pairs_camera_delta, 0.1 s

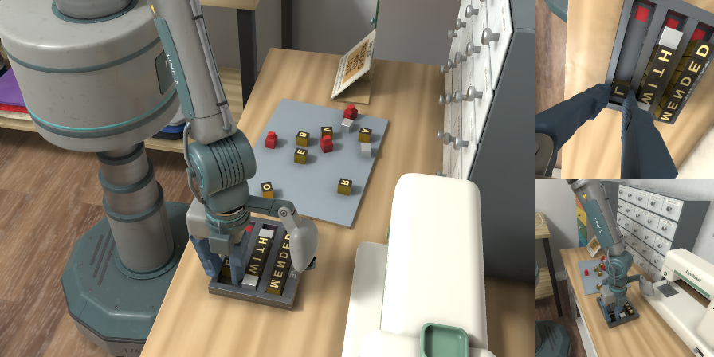R -56 154 966, 3 72 70, 97 16 -20, 23. Camera 1581, -2 -71 -70

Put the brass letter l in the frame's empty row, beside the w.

position x=+0 y=+2 z=+2 grip=-23
